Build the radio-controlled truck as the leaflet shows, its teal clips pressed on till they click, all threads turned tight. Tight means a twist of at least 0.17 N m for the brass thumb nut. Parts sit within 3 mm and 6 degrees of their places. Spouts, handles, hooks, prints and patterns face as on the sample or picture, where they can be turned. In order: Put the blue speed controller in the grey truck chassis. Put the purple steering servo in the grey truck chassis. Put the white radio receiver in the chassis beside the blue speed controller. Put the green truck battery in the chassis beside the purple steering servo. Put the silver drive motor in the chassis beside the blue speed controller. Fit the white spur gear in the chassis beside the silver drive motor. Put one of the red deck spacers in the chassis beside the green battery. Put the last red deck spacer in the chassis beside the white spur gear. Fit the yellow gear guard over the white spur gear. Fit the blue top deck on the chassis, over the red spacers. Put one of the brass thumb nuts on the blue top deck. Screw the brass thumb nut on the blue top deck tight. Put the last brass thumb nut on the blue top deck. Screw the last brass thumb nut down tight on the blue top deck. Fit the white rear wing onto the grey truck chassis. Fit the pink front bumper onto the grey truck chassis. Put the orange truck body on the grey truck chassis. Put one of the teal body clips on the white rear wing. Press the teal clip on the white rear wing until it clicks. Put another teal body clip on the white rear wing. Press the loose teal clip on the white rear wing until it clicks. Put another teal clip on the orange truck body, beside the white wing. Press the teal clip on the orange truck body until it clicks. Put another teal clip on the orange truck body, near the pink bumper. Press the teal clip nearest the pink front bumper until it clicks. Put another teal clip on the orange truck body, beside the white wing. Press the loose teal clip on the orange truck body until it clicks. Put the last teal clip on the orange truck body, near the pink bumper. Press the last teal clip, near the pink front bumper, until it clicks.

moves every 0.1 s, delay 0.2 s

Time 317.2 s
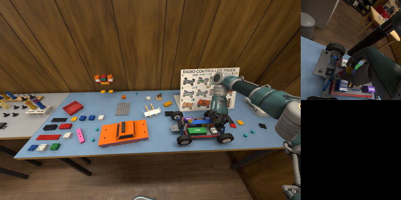C542 R591613339499600497476497403019t515530625i524564625m507565625r490540566l479539559e598551287

R500499498500546500500i499493498m500495498r500500497l501501497e517504482
R499499498500550500500t502510497r500500497l501501497
R499499498500552500500t503511497i498493498m500494498
R499499498500552500500t503513496i498493498m500494498r500500497l500500498e529501459
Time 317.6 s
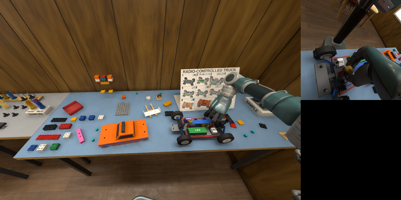C542 R592613339498600498429497430017t514532624i524563625m506564625r490540562l479540556e603552282

R498499498500552500500t503512497l500500498
R498500498501552500500t503513496r500501497l500500498
R498500498501552500500t503515495i498492497m500493497l500501498
R498499499500551500500t503516495
